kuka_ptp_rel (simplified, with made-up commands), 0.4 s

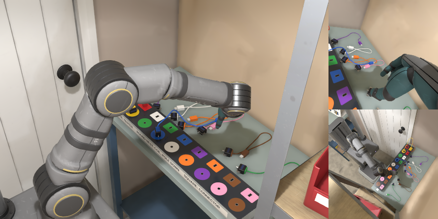R joints 12 22 -3 95 48 50 -65, 540 -2 1034, -9 22 -97, 89 46 2, 21, tips 13 16 105, 13 62 105, 6 36 62. Torso joints 574. Base. Camera -149 -612 1838, 48 60 -65, 79 -62 1

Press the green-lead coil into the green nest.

PTP_REL {A1 7.42, A2 6.33, A3 3.96, A4 -11.25, A5 -3.94, A6 5.56, A7 3.77}
GRIP(20.9)
